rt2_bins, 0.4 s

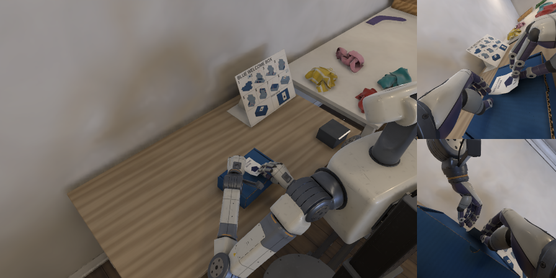R 413 92 107, 84 28 -47, 42 21 88, 0, tips 15 40 124, 21 51 125, 5 50 126, -12 44 121, -27 49 109. L 473 166 99, 37 -29 -88, -69 55 -47, 13, tips 15 -34 124, 21 -62 126, 4 -63 125, -12 -63 122, -27 -65 109. Base. Camera -218 686 1169, 62 -32 -72, -45 -89 1

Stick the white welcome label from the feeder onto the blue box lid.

0 128 128 128 128 128 128 255 128 128 128 128 128 128 128 128 128 128 128 128 128 128 128 128 128 128 128 128 128 208 128 129 128 128 128 128 128 128 128 128 128 128 128 128 128 128 128 128
